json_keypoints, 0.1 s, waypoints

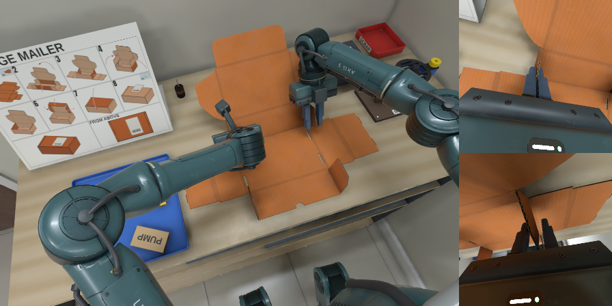R 541 -142 51, -47 -1 -88, 1 -100 1, 24. L 563 87 66, 63 0 -77, 0 -100 0, 2. Base. Camera 196 174 678, 46 -10 -88, -29 -96 -5
{"right": {"points": [598.0, -140.0, 157.0, 541.2, -119.6, 50.9, 541.4, -163.4, 51.4]}, "left": {"points": [487.3, 87.4, 159.4, 563.1, 75.8, 66.5, 563.2, 97.8, 66.4]}, "base": [0.0, 0.0, 0.000]}

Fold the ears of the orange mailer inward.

{"right": {"points": [593.9, -140.2, 154.6, 532.9, -119.2, 51.1, 533.2, -163.0, 51.3]}, "left": {"points": [476.6, 86.6, 151.8, 558.7, 76.1, 64.5, 558.8, 96.1, 64.4]}, "base": [0.5, 0.4, 0.000]}
